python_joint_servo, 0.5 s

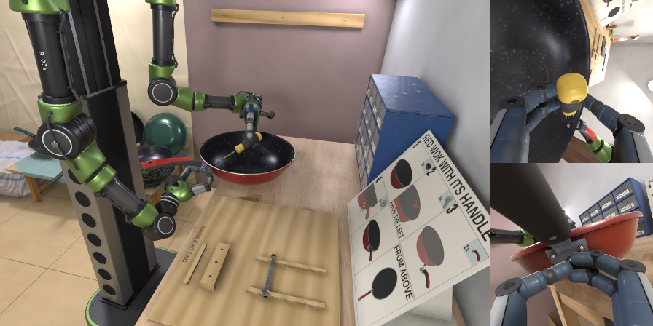R joints -17 -12 52 114 -102 -52, 290 27 929, 56 75 35, 83 -51 -24, 0, tips 0 -8 129, 12 8 131, -12 2 128. L joints 32 -14 98 -81 107 -97, 385 151 998, 27 -83 -49, 9 -49 87, 25, tips 0 21 144, 12 -21 145, -12 -21 146. Torso joints 753. Base. Camera 679 -742 1439, -29 82 -49, 94 34 2
right.servo_j([-0.301, -0.215, 0.914, 1.996, -1.782, -0.911])
right.gripper.move(0.000)
right.move_thumb(0.000, -0.008, 0.129)
right.move_index(0.012, 0.008, 0.131)
right.move_middle(-0.012, 0.002, 0.128)
left.servo_j([0.559, -0.247, 1.708, -1.416, 1.874, -1.692])
left.gripper.move(0.025)
left.move_thumb(0.000, 0.021, 0.144)
left.move_index(0.012, -0.021, 0.145)
left.move_middle(-0.012, -0.021, 0.146)
torso.move(0.753)
base.move(0.000, 0.000, 0.000)

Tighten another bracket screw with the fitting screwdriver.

right.servo_j([-0.303, -0.216, 0.917, 1.998, -1.780, -0.909])
right.move_thumb(0.000, -0.003, 0.126)
right.move_index(0.012, -0.001, 0.125)
right.move_middle(-0.012, 0.001, 0.127)
left.servo_j([0.564, -0.238, 1.717, -1.424, 1.867, -1.668])
left.gripper.move(0.010)
left.move_thumb(0.000, -0.006, 0.132)
left.move_index(0.012, 0.002, 0.136)
left.move_middle(-0.012, 0.002, 0.137)
